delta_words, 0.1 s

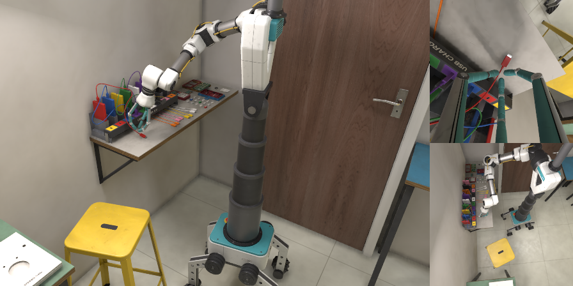R -333 866 1535, -30 95 8, -26 0 -96, 13, tips 0 -13 199, 11 7 199, -11 6 199. Base. Camera 1737, 2 52 85, 100 -4 0

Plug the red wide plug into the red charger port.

R left 5 down 16 away 2 tipaway 0 open 1t500500500i500500500m500500500 B500500500
